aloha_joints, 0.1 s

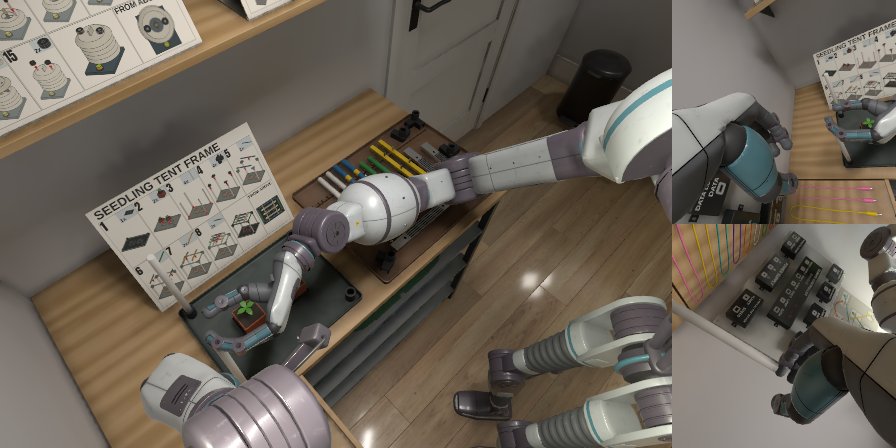R joints 44 27 -36 107 -106 27 60, 761 41 305, 94 35 -1, -35 94 0, 26, tips 21 34 153, 33 81 155, 9 81 154. L joints 84 51 -49 112 66 -86 31, 697 198 435, 0 0 -100, -94 34 0, 36, tips 21 -30 153, 34 -86 155, 9 -86 154. Torso joints 534. Base. Camera 532 304 1003, 4 -57 -82, -100 -6 -1
[1.467, 0.882, -0.858, 1.950, 1.153, -1.502, 0.546, 0.30, 0.021, -0.030, 0.153, 0.034, -0.086, 0.155, 0.009, -0.086, 0.154, 0.770, 0.474, -0.622, 1.866, -1.842, 0.477, 1.046, 0.22, 0.021, 0.034, 0.153, 0.033, 0.081, 0.155, 0.009, 0.081, 0.154, 0.534, 0.000, 0.000, 0.000]

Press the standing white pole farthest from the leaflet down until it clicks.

[1.468, 0.880, -0.860, 1.945, 1.152, -1.502, 0.544, 0.30, 0.021, -0.030, 0.153, 0.034, -0.086, 0.154, 0.009, -0.087, 0.154, 0.761, 0.474, -0.629, 1.849, -1.812, 0.463, 1.004, 0.22, 0.021, 0.034, 0.153, 0.033, 0.082, 0.155, 0.009, 0.082, 0.154, 0.534, 0.000, 0.000, 0.000]
